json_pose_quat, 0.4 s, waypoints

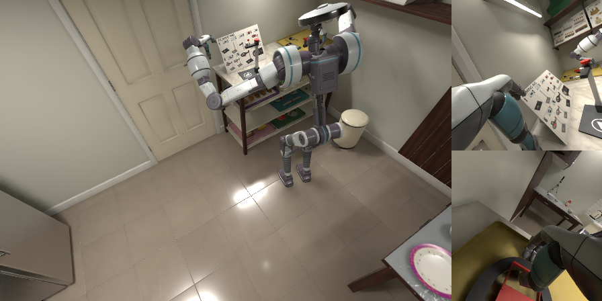R 817 -478 907, 0 0 -100, -95 -30 0, 34, tips 21 31 153, 33 85 154, 9 85 154. L 637 565 1161, 30 -39 -87, -76 45 -46, 119, tips 21 14 152, 30 -130 154, 6 -130 154. Base. Camera -1067 737 1976, 63 -5 -77, -22 -97 -11
{"right": {"position": [0.817, -0.478, 0.907], "rotation": [0.001, -0.806, 0.591, -0.001], "gripper": 0.034, "thumb": [0.021, 0.031, 0.153], "index": [0.033, 0.085, 0.154], "middle": [0.009, 0.085, 0.154]}, "left": {"position": [0.637, 0.565, 1.161], "rotation": [0.040, -0.460, 0.852, -0.249], "gripper": 0.119, "thumb": [0.021, 0.014, 0.152], "index": [0.030, -0.130, 0.154], "middle": [0.006, -0.130, 0.154]}, "base": [0.000, 0.000, 0.000]}

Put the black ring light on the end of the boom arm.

{"right": {"position": [0.817, -0.477, 0.902], "rotation": [0.003, -0.807, 0.590, 0.000], "gripper": 0.033, "index": [0.033, 0.084, 0.154], "middle": [0.009, 0.084, 0.154]}}
